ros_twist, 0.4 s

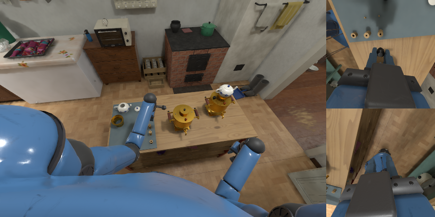R 385 -364 170, 7 -4 -100, -52 -85 0, 32. L 507 210 174, -2 3 -100, 99 11 -2, 23. Base. Head 14 56. Camera 99 18 947, 55 14 -83, 25 -97 0

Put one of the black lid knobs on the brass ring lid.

right_twist: {linear: {x: 0.000, y: 0.000, z: 0.000}, angular: {x: 0.00, y: 0.00, z: 0.00}}
right_gripper: {position: 0.032}
left_twist: {linear: {x: 0.092, y: -0.185, z: 0.112}, angular: {x: 0.01, y: -0.01, z: 0.68}}
left_gripper: {position: 0.000}
cmd_vel: {linear: {x: 0.000, y: 0.000}, angular: {z: 0.000}}
head: {pan: 0.00, tilt: 0.00}
